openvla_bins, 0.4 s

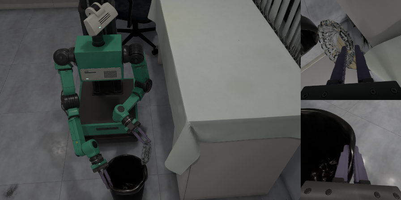R -215 451 1497, 45 89 -4, -83 40 -39, 9. L -18 227 1531, 67 71 -24, 71 -70 -8, 17. Camera 1631, 1 -70 -72

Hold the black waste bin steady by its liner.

128 128 128 128 128 128 1 140 131 128 120 79 156 0
